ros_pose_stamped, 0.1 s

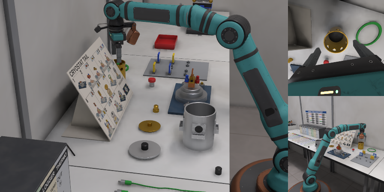R 754 -504 126, 0 0 -100, 9 -100 0, 105. Camera 953 1374 827, -16 -89 -44, -99 17 1
pose: {position: {x: 0.7540, y: -0.5040, z: 0.1259}, orientation: {x: -0.999, y: -0.048, z: 0.001, w: 0.001}}
gripper: {position: 0.1048}

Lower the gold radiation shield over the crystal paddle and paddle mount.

pose: {position: {x: 0.7549, y: -0.5030, z: 0.1051}, orientation: {x: -0.999, y: -0.048, z: 0.001, w: 0.002}}
